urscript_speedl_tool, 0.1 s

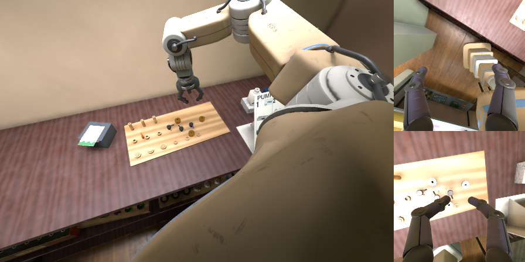R -21 480 535, 13 96 24, 98 -16 15, 34, tips 0 -26 146, 0 25 147. L -460 188 -80, 0 100 0, 67 0 74, 126, tips 0 75 146, 0 -74 147. Base. Head -48 53. Camera 1468, 0 80 60, 100 0 0

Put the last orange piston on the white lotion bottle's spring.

speedl(in_tool([-0.023, -0.290, -0.026, 0.44, 0.05, -0.81]), a=5) # right
rq_move(185) # right
set_thumb([0.000, 0.000, 0.000]) # right
set_index([0.000, 0.000, 0.000]) # right
speedl(in_tool([0.000, 0.000, 0.000, 0.00, 0.00, 0.00]), a=5) # left
rq_move(0) # left
set_thumb([0.000, 0.000, 0.000]) # left
set_index([0.000, 0.000, 0.000]) # left
set_base([0.000, 0.000, 0.00])
set_head([0.00, 0.00])
